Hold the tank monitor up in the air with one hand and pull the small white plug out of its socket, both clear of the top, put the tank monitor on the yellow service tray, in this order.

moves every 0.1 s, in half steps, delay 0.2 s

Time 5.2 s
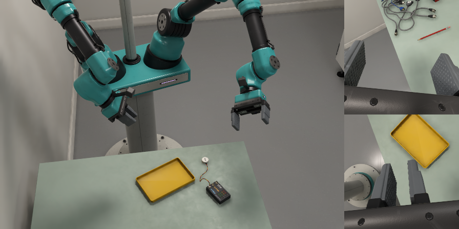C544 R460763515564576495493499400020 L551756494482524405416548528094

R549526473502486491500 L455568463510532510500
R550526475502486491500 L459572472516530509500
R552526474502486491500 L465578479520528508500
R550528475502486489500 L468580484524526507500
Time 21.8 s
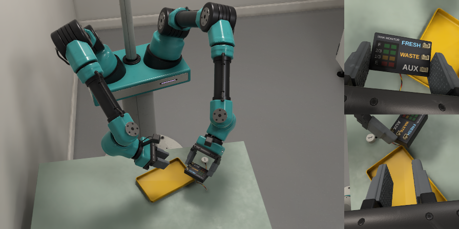C544 R479793497580560499499501400030 L509805492456560433415495552079

R394484513501530504500 L448502497505464497500
R397484514501528504500 L451500502505466497500
R395484515501528504500 L451502509503464497500
R405486513501526504500 L456502514503464497500
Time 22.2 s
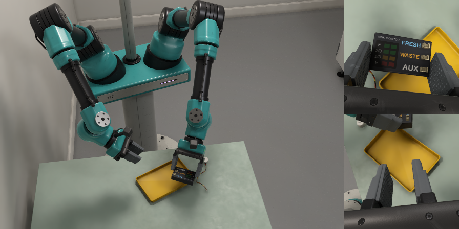C544 R456789500576562482476501403030 L497806490475563426404494527079

R412486511501524504500 L455500520502464498500
R434490508501518504500 L458498525501464496500
R456494506500512502500 L461502529501466494500
R480498502 L473524528501472496500
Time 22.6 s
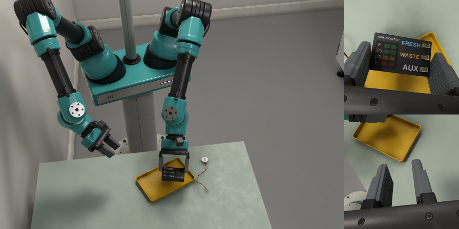C544 R436786503570564468458500409030 L487806494497565424400496500079

R494498501500502500500 L478546521501480496500
L488558513500488498500
L495558505
L500548500
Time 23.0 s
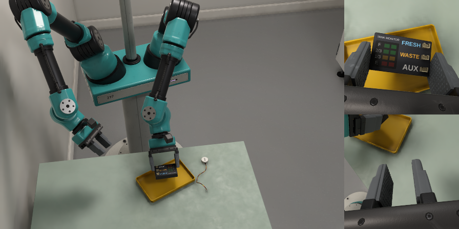C544 R432785504568564465454500411030 L481812499514565425402499482079

L500532500
L500516500
hold
hold
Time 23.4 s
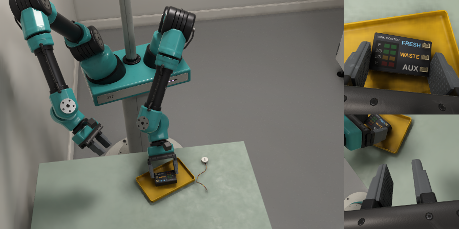C544 R432785504568564465454500411030 L481821499514565425402499481079

L500500500
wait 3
L500500500500500500515
hold
hold
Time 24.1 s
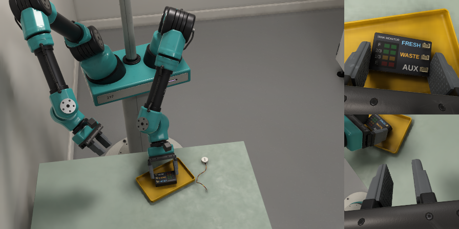C544 R432785504568564465455500411030 L481821499514565425402499481083

hold
L500494502
L499478506
L497458513
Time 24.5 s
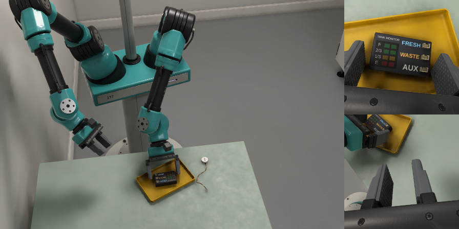C544 R432785504568564465455500411030 L481821500514565425402499481094

L493438524
L491426535
L491418543
L492422547
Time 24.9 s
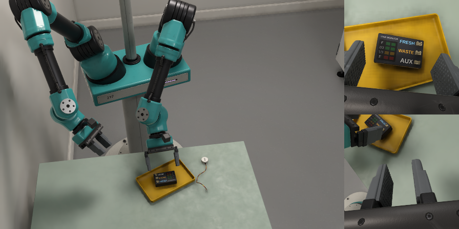C544 R432785504568564465455500411030 L480808505514565425402499481094

L491428545
L492440539
L495456526
L497476515
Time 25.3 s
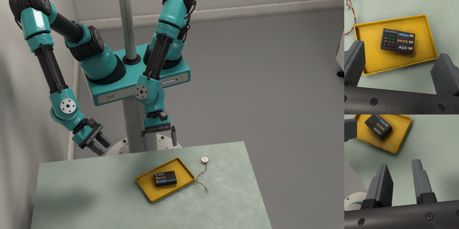C544 R432785504568564465455500411030 L479793514514565425402499481094

L497490507
L498498502
hold
hold
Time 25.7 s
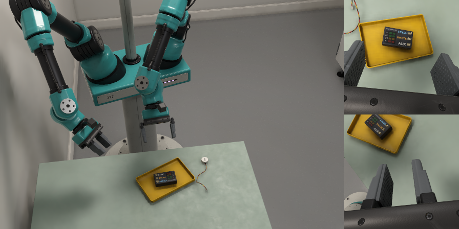C544 R432785504568564465455500411030 L478789516514565425402499481094

hold
hold
hold
hold
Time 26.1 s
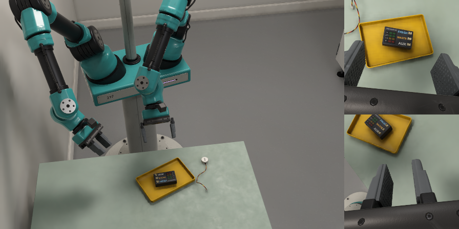C544 R432785504568564465455500411030 L478789516514565425402499481094

hold
hold
hold
hold
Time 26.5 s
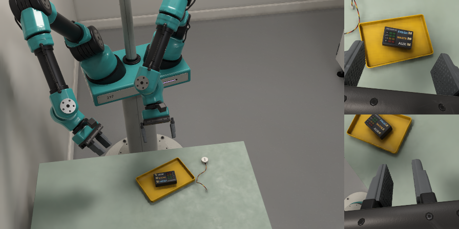C544 R432785504568564465455500411030 L478789516514565425402499481094

done
